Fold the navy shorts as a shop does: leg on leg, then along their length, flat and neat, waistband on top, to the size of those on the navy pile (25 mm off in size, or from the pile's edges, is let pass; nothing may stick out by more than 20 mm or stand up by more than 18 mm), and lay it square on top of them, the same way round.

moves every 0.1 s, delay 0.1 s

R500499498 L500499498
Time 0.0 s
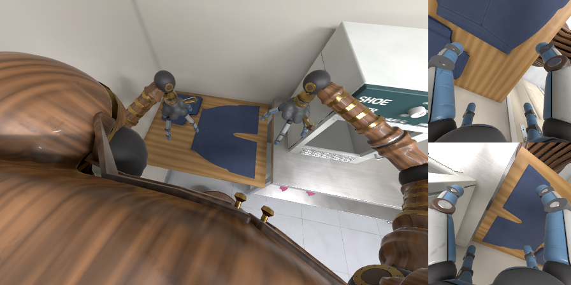C564 R592660355500600500411500546196t500390679i609500679m500609679r391500679e652600269 L453669366500600500589500454195t500610679i610500679m500390679r390500679e378637305

hold
L501500499
L501501500501500500500
R501500499 L501502500502499499500
L501504500
L501505501502499499500
L501506502503498499500
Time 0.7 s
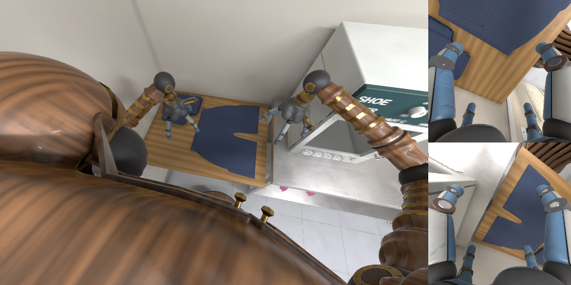C564 R592660355500600500411500546196t500390679i609500679m500609679r391500679e652600269 L453671367501600501589500455195t500610679i610500679m500390679r390500679e378638303

L500507503503498499500
L500508504504498499500
L501509504504498498500
L501510504505498498500
L501511505506498498500
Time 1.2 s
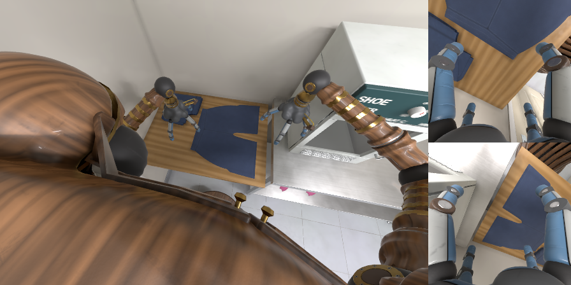C564 R592660355500600500411500546196t500390679i609500679m500609679r391500679e652600269 L453676370504600508591500459195t500610679i610500679m500390679r390500679e378640297

L501512506506498498500
L501512506506498498500
L501512507507498498500e505508484
L501512508508498498500e506510482
L501511508509498498500e506509482
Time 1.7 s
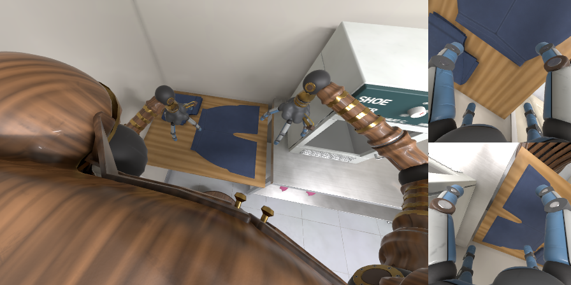C564 R593660355500600500411500546196t500390679i609500679m500609679r391500679e652600269 L454683375506598518593501462195t500610679i610500679m500390679r390500679e379643290

L502511509509498498500e507509482
L502510509510498498500e508509481
L503510509510499499500e509510480
L506510509510500499500e512511481
L509509509511501498500e515512480
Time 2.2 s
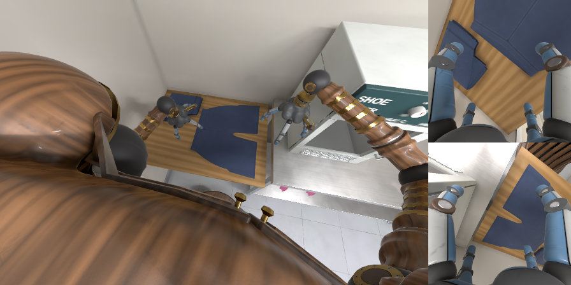C564 R593660355500600500411500546196t500390679i609500679m500609679r391500679e652600270 L455689381509593535594504466195t500610679i610500679m500390679r390500679e383648279

L514508509511502497500e519515480
L520508508510503497500e524517482
L528506509510504497500e529518484
L533504509510505496500e533519486
L537501509510506496500e535519489
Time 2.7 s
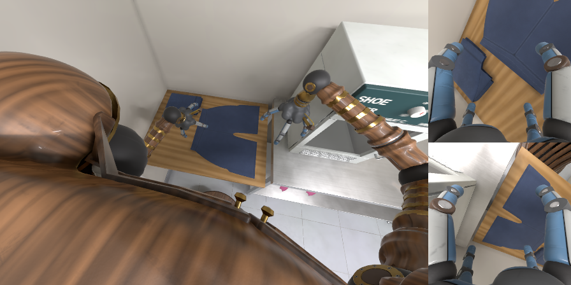C563 R593660355500600500411500546196t500390679i609500679m500609679r391500679e651600270 L467694389516583553592506462195t500610679i610500679m500390679r390500679e398658267

L540499509509507496500e536518493
L543496508507507495500e537517497
L545495507505507494500e538516501
L546493506504508495500e538514504
L548491506504508495500e538513507
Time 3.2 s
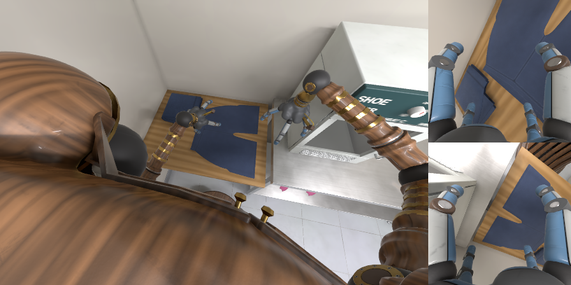C563 R592660355500600500411500546196t500390679i609500679m500609679r391500679e651600270 L490693394531574560587504450195t500610679i610500679m500390679r390500679e418667266

L549488506504508494500e539512509
L549486506503508493500e540510511
L550485505502508494500e540508512
L550488500499508494500e541506513
L546495491494507494500e538505512
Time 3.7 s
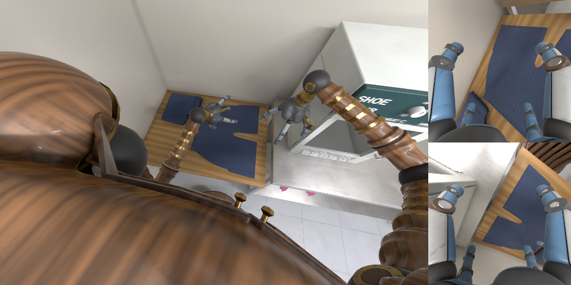C563 R592660355500600500411500546196t500390679i609500679m500609679r391500679e651600270 L516687397546567558579499439195t500610679i610500679m500390679r390500679e434671270

L538504483489505496500e531503510
L530509478486504497500e526502510
L525509475485503498500e523501510
L522508475485503500500e521500512
L521505477485504501500e520499514
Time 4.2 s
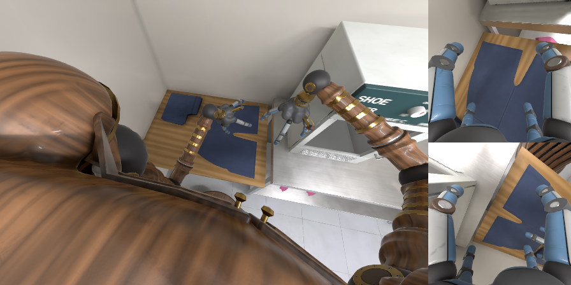C564 R592660355500600500411500546196t500390679i609500679m500609679r391500679e651600270 L537689388556573539573480434195t500610679i610500679m500390679r390500679e449673274

L519503477486505501500e520499516
L516501479487505501500
L515498482488505502500
L515496485490506503500
L516492490493507502500e516496524
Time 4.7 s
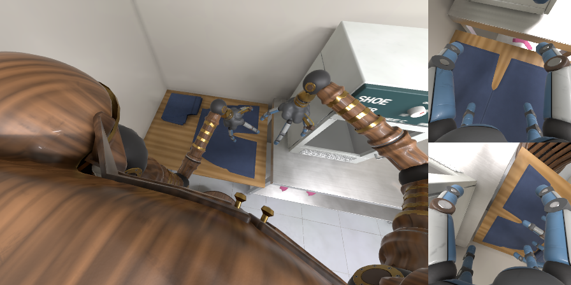C564 R592660355500600500411500546196t500390679i609500679m500609679r391500679e651600270 L547691375556581515568465436195t500610679i610500679m500390679r390500679e458673281

L518487496496507502500e514495527
L519484501498509502500e514493533
L519482506501510502500e513492534
L515484508502509502500e510492532
L511486507503509503500e507492531
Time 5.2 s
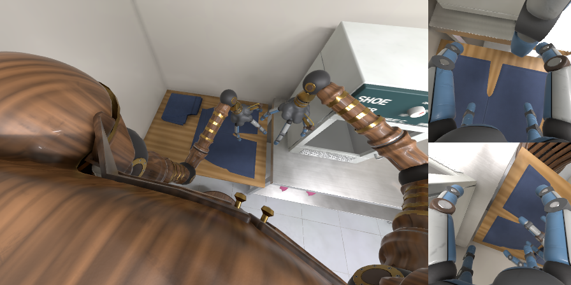C564 R592660355500600500411500546196t500390679i609500679m500609679r391500679e651600270 L557685374554584503560464428195t500610679i610500679m500390679r390500679e465670294

L507488508503508504500e504492530
L504489509503507504500e502491529
L500491509503507504500e500490529
L497494510503507505500e497490528
L495495510502507506500e496489528
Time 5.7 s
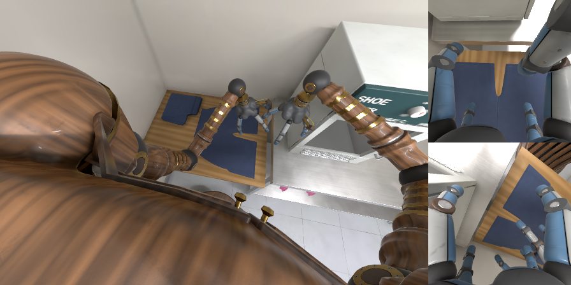C564 R592660355500600500411500546196t500390679i609500679m500609679r391500679e651600269 L561679379546589500549474417195t500610679i610500679m500390679r390500679e466665312

L492497510502507506500e495489527
L490499510502506506500e493490525
L487500510502505507500e492490524
L485500510502505507500e491489524
L484502510502504507500e490489522
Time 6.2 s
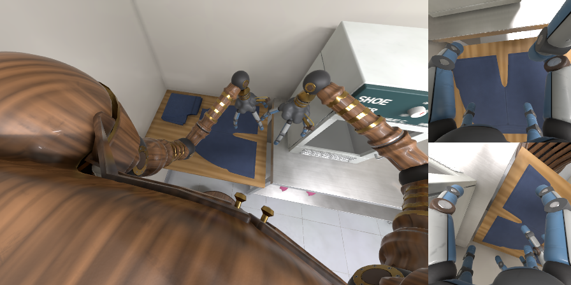C564 R592660355500600500411500546196t500390679i609500679m500609679r391500679e651600269 L556678385536593499543483411195t500610679i610500679m500390679r390500679e463661322

L483503510502504508500e490488521
L482502510501504508500e490488521
L481502510501503507500e489489520
R499499499 L480502510501503507500e489489518
L479501510500503507500e489488517
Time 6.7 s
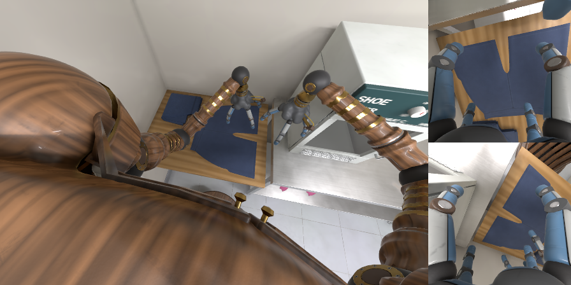C564 R592660355500600500411500546196t500390679i609500679m500609679r391500679e651600269 L546680391522598500537492408195t500610679i610500679m500390679r390500679e456655332

L479501509500503506500e489488516
L480501509500502506500e490490515
L481501509500502506500e491490514
L482501507500502506500e492490513
L483500506500502505500e492491511
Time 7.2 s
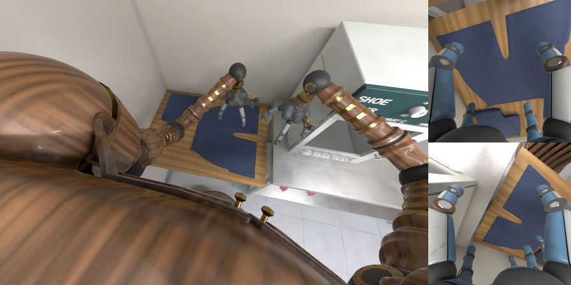C564 R592660354500600500411500546196t500390679i609500679m500609679r391500679e651600269 L535682396510599500533496406195t500610679i610500679m500390679r390500679e450651339

L485500506500501504500e493492510
L487500505500501504500e494492509
L488500504500501504500e495493508
L491500502e497495506
L493500501500500502500e498496505
